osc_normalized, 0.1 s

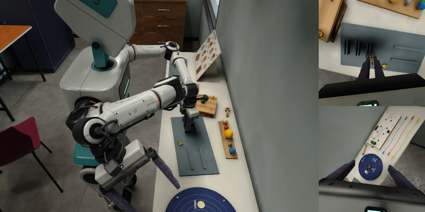R 312 -465 403, 55 -15 -82, -78 -42 -45, 128. L 431 110 73, 1 -1 -100, 42 -91 1, 15. Base. Camera 351 -745 986, -6 74 -67, 100 8 -1

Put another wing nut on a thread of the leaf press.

[0.000, 0.000, 0.000, 0.000, 0.000, 0.000, -1.00, 0.031, 0.127, 0.058, 0.006, -0.005, 0.211, 1.00, 0.000, 0.000, 0.000]
